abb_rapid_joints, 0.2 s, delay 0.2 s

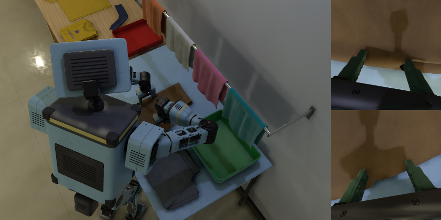R joints 83 42 -94 114 64 -79 21, 386 -171 46, 0 0 -100, 81 -58 0, 69. L joints 88 6 -92 68 72 -78 -62, 507 -4 42, 0 -1 -100, -81 59 0, 69. Torso joints 464. Base. Camera -520 -589 1730, 50 22 -84, 40 -92 -1
T_ROB_R: MoveAbsJ [83.4,42.1,-93.7,113.9,63.6,-79.1,20.6], vmax, fine, tool0;
T_ROB_R: g_MoveTo 68.6;
T_ROB_L: MoveAbsJ [88.1,6.0,-92.4,68.5,72.1,-78.0,-61.5], vmax, fine, tool0;
T_ROB_L: g_MoveTo 68.8;
Set_torso [464.0];
Set_base [0.0,0.0,0.0];

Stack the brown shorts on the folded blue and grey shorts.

T_ROB_R: MoveAbsJ [82.5,41.3,-94.0,112.4,62.8,-78.3,20.3], vmax, fine, tool0;
T_ROB_L: MoveAbsJ [87.1,5.5,-92.8,67.8,71.4,-77.1,-61.4], vmax, fine, tool0;
